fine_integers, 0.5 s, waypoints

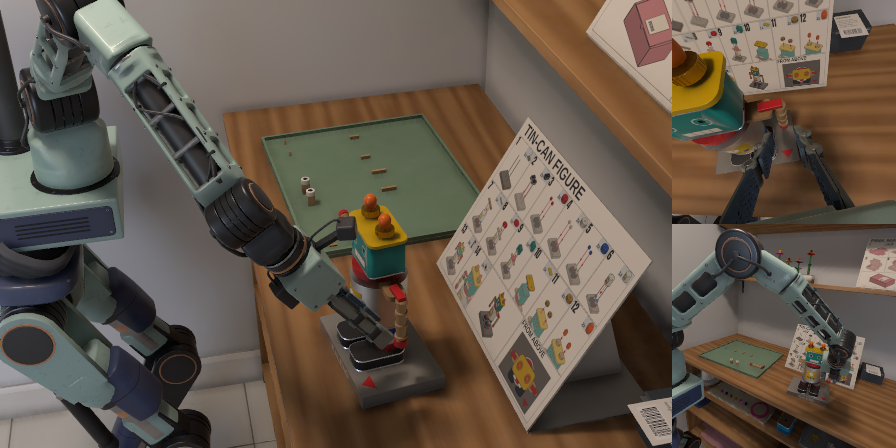R 441 -473 134, 59 9 -80, 20 -98 4, 35. Base. Camera 222 -1551 1012, 14 83 -54, 98 -18 -4
44145,-47251,13404,-29366,-3098,-9826,3491,0,0,0

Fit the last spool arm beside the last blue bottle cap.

35500,-43258,20906,-27921,-6188,-9807,3491,-10,6,-3
